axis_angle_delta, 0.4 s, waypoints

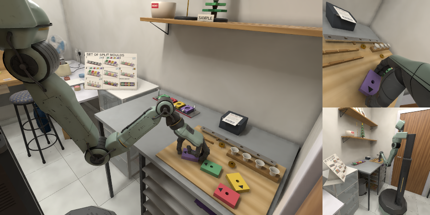R 497 -346 34, 0 -1 -100, 47 -88 1, 79, tips 20 7 149, 30 105 150, 8 105 150, -13 48 80. Base. Camera -36 -655 594, 64 60 -48, 70 -71 3

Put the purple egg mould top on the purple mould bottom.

position: 0.0 0.0 -0.4; rotation: -0.48 -0.82 -0.32 0.2; gripper: 7.4; thumb: 0.0 0.4 0.0; index: 0.0 -0.3 0.0; middle: 0.0 -0.3 0.0; ring: 0.0 0.0 0.0
base: 0.0 0.0 0.0
